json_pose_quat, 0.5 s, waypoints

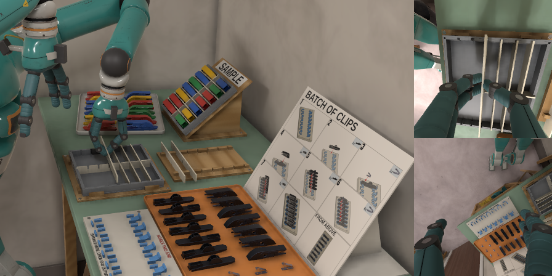R 382 -255 1112, 0 0 -100, 0 100 0, 126, tips 0 -75 146, 12 74 147, -12 74 147. L 344 157 858, -10 -1 -99, 84 53 -9, 0, tips 0 7 144, 12 -7 146, -12 -7 146. Base. Camera 881 -1247 1545, -18 90 -40, 98 21 5
{"right": {"position": [0.382, -0.255, 1.112], "rotation": [0.002, -0.001, -1.000, 0.000], "gripper": 0.126, "thumb": [0.000, -0.075, 0.146], "index": [0.012, 0.074, 0.147], "middle": [-0.012, 0.074, 0.147]}, "left": {"position": [0.344, 0.157, 0.858], "rotation": [0.042, -0.483, -0.874, 0.030], "gripper": 0.000, "thumb": [0.000, 0.007, 0.144], "index": [0.012, -0.007, 0.146], "middle": [-0.012, -0.007, 0.146]}, "base": [0.000, 0.000, 0.000]}

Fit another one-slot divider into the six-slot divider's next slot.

{"left": {"position": [0.345, 0.156, 0.849], "rotation": [0.044, -0.478, -0.876, 0.046], "thumb": [0.000, -0.020, 0.127], "index": [0.012, 0.015, 0.134], "middle": [-0.012, 0.014, 0.134]}}
